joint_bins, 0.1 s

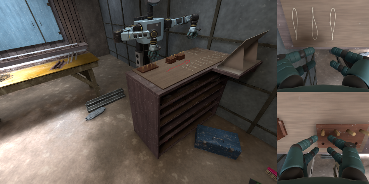R joints 91 66 -89 123 -89 91 -34, 400 -236 973, 0 0 -100, 1 -100 0, 23, tips 19 -19 131, 19 19 132, -19 19 131, -19 -19 131. L joints 86 93 -74 129 -82 99 -54, 344 358 1024, 0 0 -100, 0 -100 0, 34, tips 19 25 109, 19 -25 110, -19 -25 110, -19 25 110. Torso joints 697. Base. Camera 1301 -957 1403, -71 41 -57, 55 83 -8

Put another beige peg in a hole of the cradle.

127 128 127 128 126 126 128 51 128 128 128 128 128 128 128 128 128 128 128 128 128 128 128 128 128 128 128 78 128 128 128 128 128 128 128 128 128 128 128 128 128 128 128 128
